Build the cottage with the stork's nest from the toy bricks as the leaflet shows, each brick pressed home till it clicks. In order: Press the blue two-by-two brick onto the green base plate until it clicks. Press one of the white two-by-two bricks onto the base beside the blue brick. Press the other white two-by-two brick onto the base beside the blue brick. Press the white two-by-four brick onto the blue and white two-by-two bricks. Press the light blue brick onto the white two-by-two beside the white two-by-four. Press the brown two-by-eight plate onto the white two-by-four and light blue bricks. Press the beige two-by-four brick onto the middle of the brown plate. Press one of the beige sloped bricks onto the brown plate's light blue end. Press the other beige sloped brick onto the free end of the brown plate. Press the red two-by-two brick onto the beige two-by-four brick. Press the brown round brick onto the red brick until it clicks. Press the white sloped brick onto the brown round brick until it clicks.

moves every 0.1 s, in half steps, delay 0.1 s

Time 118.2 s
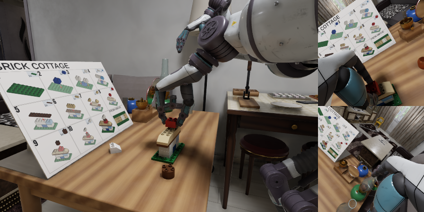C513 R543481494500600500400500508119t521486652i530630654m506630655e605472593 L509542382499600502595501468012t521465653i523419655m509445578e599473277

L500518500
L500520500
L500520500
hold
hold
L500508498
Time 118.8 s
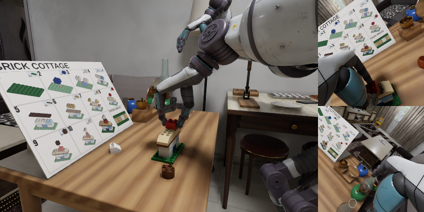C513 R543481494500600500400500508119t521486652i530630654m506630655e605472593 L510543382498600502595502468012t521465653i523420655m509445578e599473277

L500496498
L498490500
L498488500
L500490500
Le500492502
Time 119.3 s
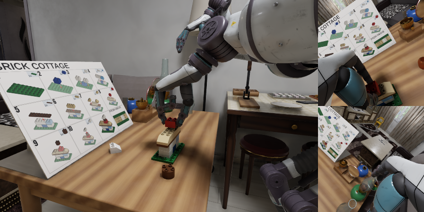C513 R543481494500600500400500508119t521486652i530630654m506630655e605472593 L509541382499600502595501468012t521465653i523420655m509445578e599473277

hold
hold
L500504502
L500506502
L500510500
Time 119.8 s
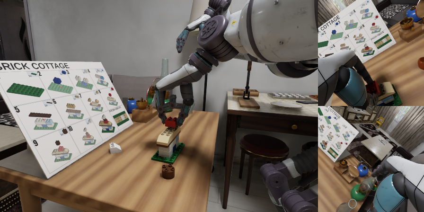C513 R543481494500600500400500508119t521486652i530630654m506630655e605472593 L509542382499600502595501468012t521465653i523420655m509445578e599472277

L500514500
L500518500
L500520500
L500520498498500500500
hold
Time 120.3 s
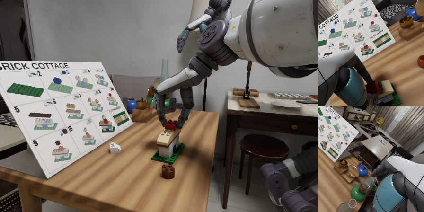C513 R543481494500600500400500508119t521486652i530630654m506630655e605472593 L509544382499600502595502468012t521465653i523420655m509445578e598473277

hold
L500506500t502480494i503520493
L500500500t501493498i501507498
L500498500t500501500i500499500
hold
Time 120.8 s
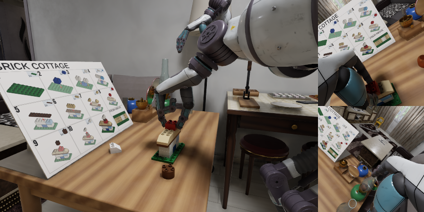C513 R543481494500600500400500508119t521486652i530630654m506630655e605472593 L509544382499600501595501468014t521466653i523418655m509445578e598473277

L500496500
L500490500t500501500i500499500
L500476498t500502500i499498500
L499464494t500507500i499493500m500501504e511486495
L493460473500502502500t501509500i499491500m500500507e523490490
